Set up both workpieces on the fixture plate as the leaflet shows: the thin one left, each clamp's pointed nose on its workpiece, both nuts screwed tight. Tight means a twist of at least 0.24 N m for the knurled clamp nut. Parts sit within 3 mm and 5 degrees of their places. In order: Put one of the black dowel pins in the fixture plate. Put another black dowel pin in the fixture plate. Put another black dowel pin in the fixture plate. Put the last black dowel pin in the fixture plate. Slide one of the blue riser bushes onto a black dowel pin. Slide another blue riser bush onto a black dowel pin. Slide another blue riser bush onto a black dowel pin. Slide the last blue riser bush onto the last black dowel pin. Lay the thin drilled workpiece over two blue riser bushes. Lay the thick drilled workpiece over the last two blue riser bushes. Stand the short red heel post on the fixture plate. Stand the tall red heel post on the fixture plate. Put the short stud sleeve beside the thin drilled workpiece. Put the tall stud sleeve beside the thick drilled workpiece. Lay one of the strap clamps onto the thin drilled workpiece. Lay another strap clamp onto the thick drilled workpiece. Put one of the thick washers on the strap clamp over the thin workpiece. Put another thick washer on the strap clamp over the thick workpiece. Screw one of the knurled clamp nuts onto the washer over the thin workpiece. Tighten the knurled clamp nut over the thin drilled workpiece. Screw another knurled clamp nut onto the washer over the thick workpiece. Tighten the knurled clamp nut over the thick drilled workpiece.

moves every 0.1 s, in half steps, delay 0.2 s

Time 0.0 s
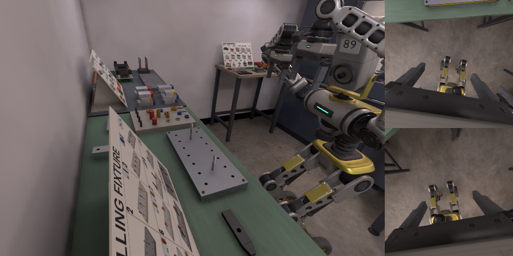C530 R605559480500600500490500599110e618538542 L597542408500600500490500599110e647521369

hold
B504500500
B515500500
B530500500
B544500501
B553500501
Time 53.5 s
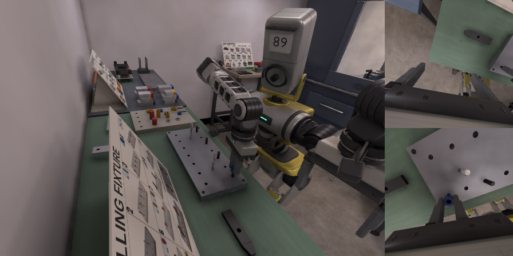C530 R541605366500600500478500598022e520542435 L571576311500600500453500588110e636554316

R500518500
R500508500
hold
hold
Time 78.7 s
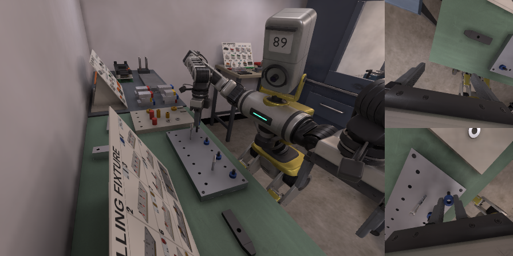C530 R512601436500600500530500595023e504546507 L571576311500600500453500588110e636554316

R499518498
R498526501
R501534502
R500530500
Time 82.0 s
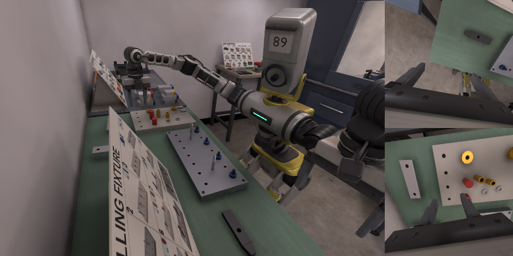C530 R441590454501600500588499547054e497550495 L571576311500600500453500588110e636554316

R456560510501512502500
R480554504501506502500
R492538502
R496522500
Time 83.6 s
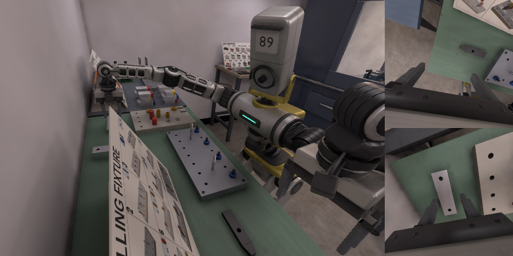C530 R410605450500600500595500532054e479560477 L557577304500600500453500588110e623554309

hold
hold
hold
hold
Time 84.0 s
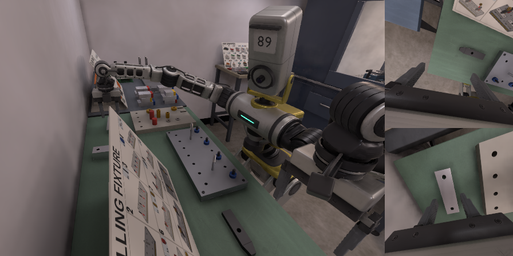C530 R410605450500600500595500532054e476560476 L556576303500600500453500588110e620554308

R500518500
R500536500500500500494
R500544500
R499542498
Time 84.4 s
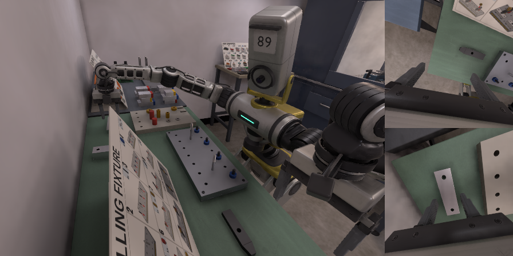C530 R410608450500600500595500532053e476561477 L556576303500600500453500588110e620554308

R500534500
R500520500
R500510500
hold
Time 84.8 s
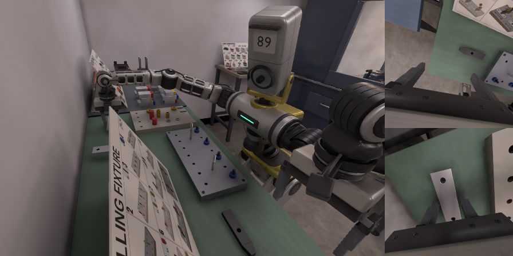C530 R410616450500600500595500532048e476564480 L556576303500600500453500588110e620554308

R500502500
R500502500500500500476
hold
hold
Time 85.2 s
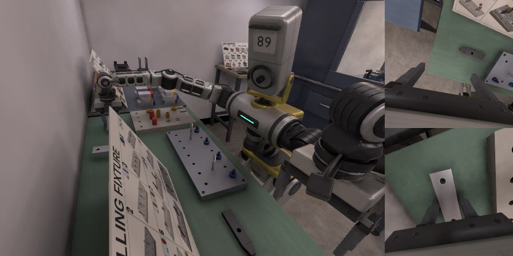C530 R410617450500600500595500532048e475565480 L556576303500600500453500588110e620554308

hold
R500496500
R500472500
R502442499
R510414493
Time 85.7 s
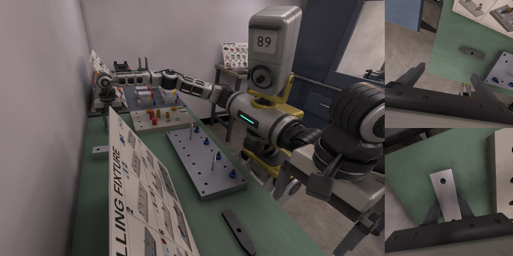C530 R410616450500600500595500532039e475565480 L556576303500600500453500588110e620554308

R520400487
R541406476
R561426465
R579452456500498500500
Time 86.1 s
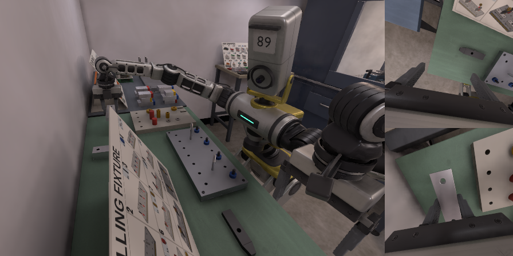C530 R413598448500600500595500532039e477558477 L556576303500600500453500588110e620554308

R590474448e523468542
R594490446e519474535
R596498447e512482523
R595500445499498498500e512486514
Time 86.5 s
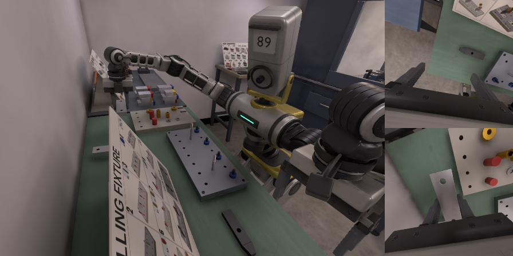C530 R431589438499600500594501533039e482549485 L556576303500600500453500588110e620554308

R595500445e511484503
R595498445
R597498444499498498500
R596500442
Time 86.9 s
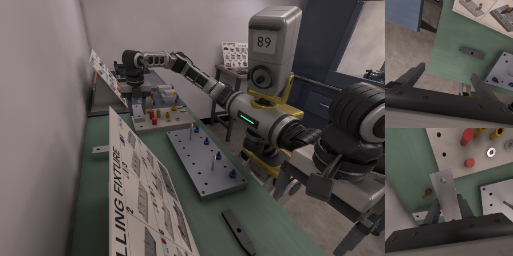C530 R451589426499600500594500534039e485546489 L556576303500600500453500588110e620554308

R594500443
R595500445500498500500e510472468
R595498445e513470461
R595498445e513472457
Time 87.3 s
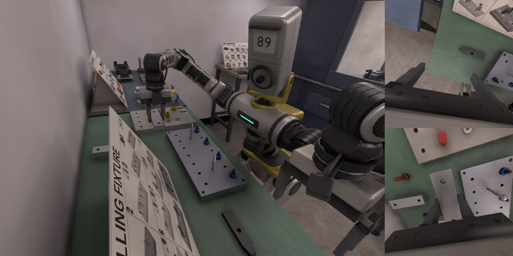C530 R472589414500600500594500535039e486542485 L556576303500600500453500588110e620554308

R595500445499498498500e515474451
R595500445e518474445
R593498444e521476441
R594498446500498500500e525476437
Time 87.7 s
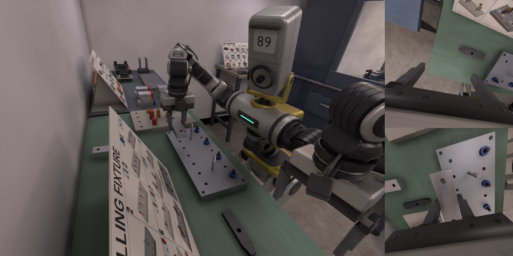C530 R494589402500600500593500536039e489535476 L556576303500600500453500588110e620554308

R595498445e531478434
R595498445499498498500e534480432
R594500446499498498500e539482432
R588512449e539488432
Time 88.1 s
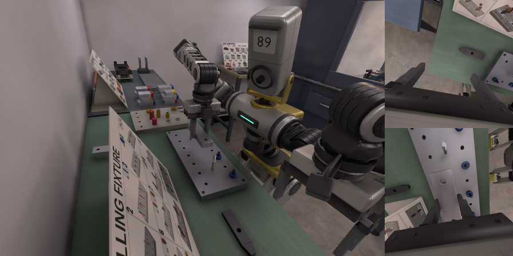C530 R514589390500600501593500537039e495530461 L556576303500600500453500588110e620554308

R579526453e536496436
R558540465
R534546479
R514540492
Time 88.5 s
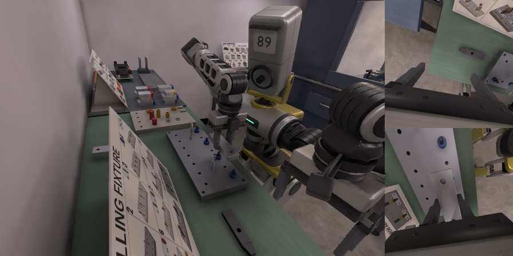C530 R533593380500600501593500538039e504527446 L556576303500600500453500588110e620554308

R504526498500498500500
R500512500
hold
hold
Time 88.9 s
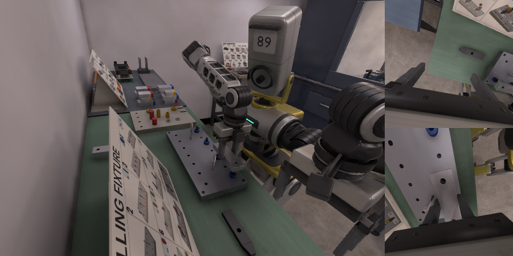C530 R536601378500600501592500538039e505529441 L556576303500600500453500588110e620554308

R498506501
R498512501
R498512501
R500510500
R500516500
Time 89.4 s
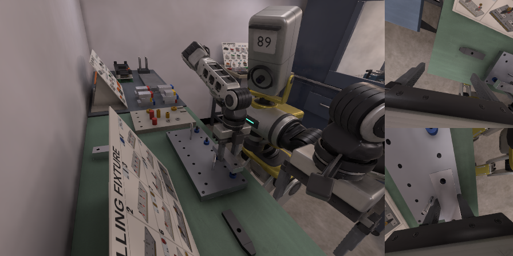C530 R536603378500600500592500538039e505530440 L556576303500600500453500588110e620554308

R500520500
R500516500
R500508500
R500504500
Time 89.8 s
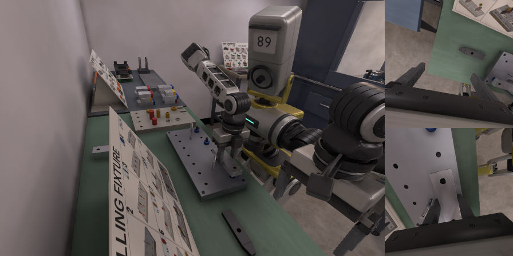C530 R536606378500600501592500538039e504531439 L556576303500600500453500588110e620554308

hold
hold
R500502500500500500515
R500502500500500500508
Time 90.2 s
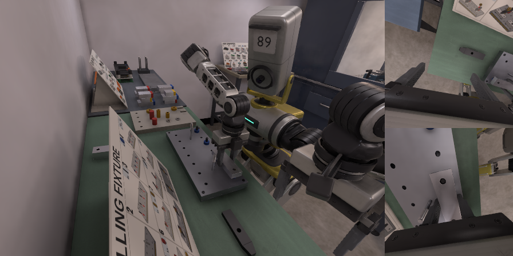C530 R536608378500600500592500538039e504531439 L556576303500600500453500588110e620554308

hold
hold
R500486500
R500462500
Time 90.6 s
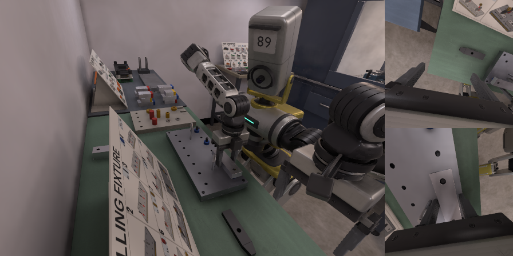C530 R536608378500600500592500538047e504532439 L556576303500600500453500588110e620554308

R500434500
R500412500e517474523
R481414503500494500500
R451438510500480500500
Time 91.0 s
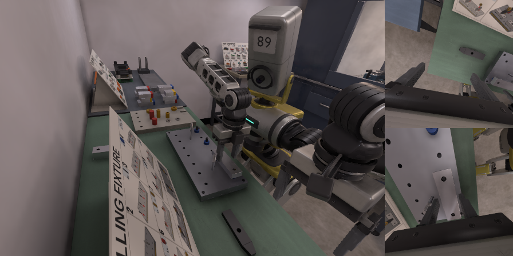C530 R536600378500600500592500538047e504530441 L556576303500600500453500588110e620554308

R422464514500468500500
R405484517500462500500
R398496518500460500507
R398500518501458502500
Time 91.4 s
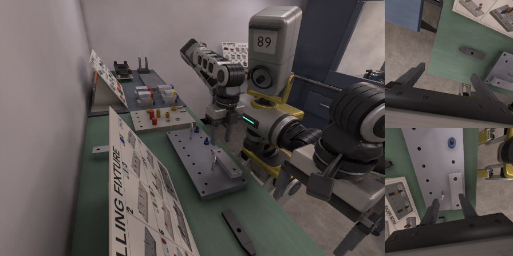C530 R526586380500600500586500551047e501529448 L556576303500600500453500588110e620554308

R398500518501458502500e465528528
R398500518500458500500e470526525
R398500518500458500500
R398502518501458502500
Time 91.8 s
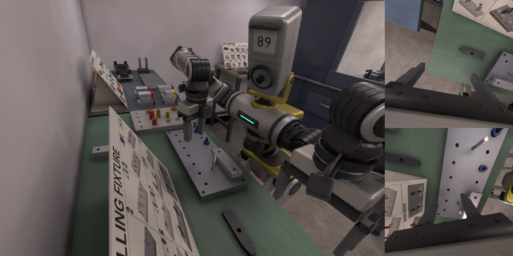C530 R504585383500600500566500575054e491536454 L556576303500600500453500588110e620554308

R398500518501458502500
R398500518501458502500
R398500518498458501500
R398500518498458501500
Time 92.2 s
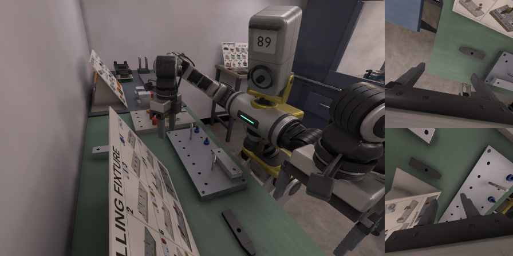C530 R481585387501600500540500592054e486543458 L556576303500600500453500588110e620554308

R399500519501458502500
R398500518501458502500
R402504516501458502500
R406512516501460502500
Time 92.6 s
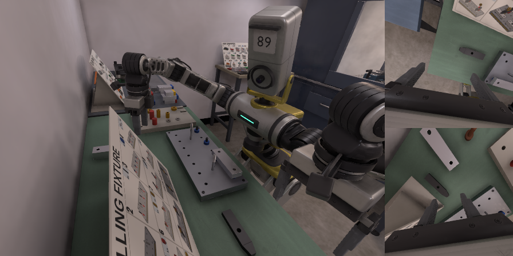C530 R459585391501600500509500600054e483549457 L556576303500600500453500588110e620554308

R416526513499464503500
R430550510499470503500
R451566506501478502500
R471566502501488502500
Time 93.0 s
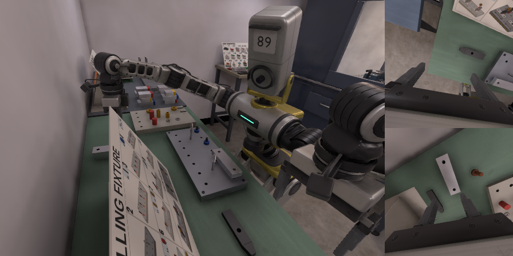C530 R438588395501600500480500598054e483554448 L556576303500600500453500588110e620554308

R488554499
R496536500
R499520498
R500508500
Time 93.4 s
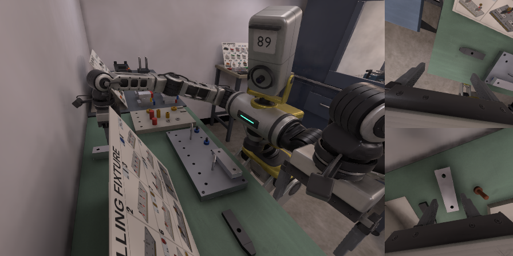C530 R431602396500600500469500595054e481561446 L556576303500600500453500588110e620554308

R500502500
hold
hold
R501518497499498498500
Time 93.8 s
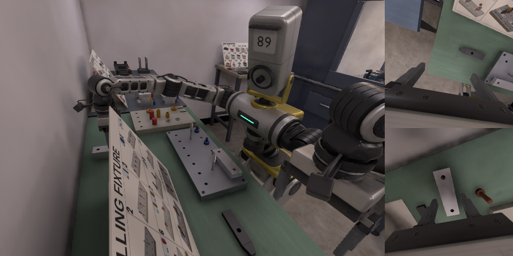C530 R431604396500600500469500595054e480562447 L556576303500600500453500588110e620554308

R501536497499498498493
R500544500
R499544503
R500534500
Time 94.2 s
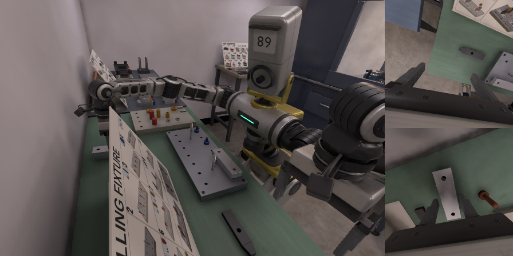C530 R431609396501600500469500595047e479564448 L556576303500600500453500588110e620554308

R500522500
R500510500
R500504500
R500502500
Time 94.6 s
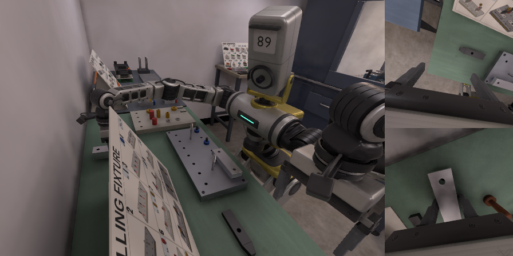C530 R431616396501600500469500595047e478567450 L556576303500600500453500588110e620554308

hold
hold
R499500498500500500476
hold
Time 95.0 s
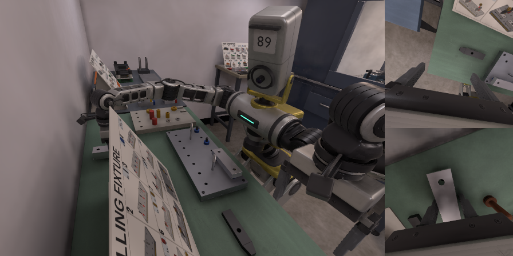C530 R431616396501600500469500595047e478568450 L556576303500600500453500588110e620554308

hold
hold
R500496500
R500472500
R500442500
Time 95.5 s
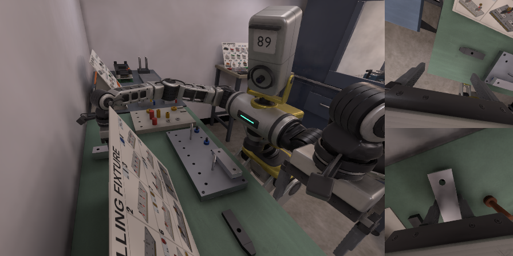C530 R431616396501600500469500595040e478568450 L556576303500600500453500588110e620554308

R503410501
R505392502
R514386506501508502500
R529396507501514502500
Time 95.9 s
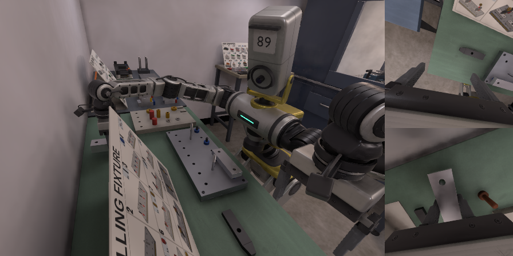C530 R431606396501600500469500595040e480563447 L556576303500600500453500588110e620554308

R543426513500522500500
R554454517500526500500e492462574
R561472522500530500500e493466581
R571484523499536498500
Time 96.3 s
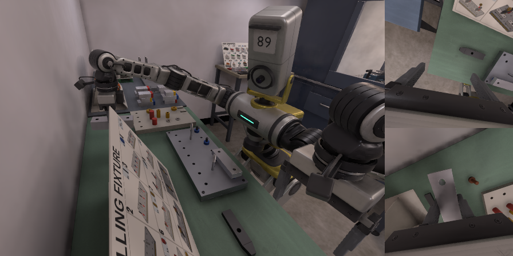C530 R437585398500600500479500598040e484553447 L556576303500600500453500588110e620554308

R577494525499538498500
R578498527499538498500
R579498526499538498500
R578498524499538498500
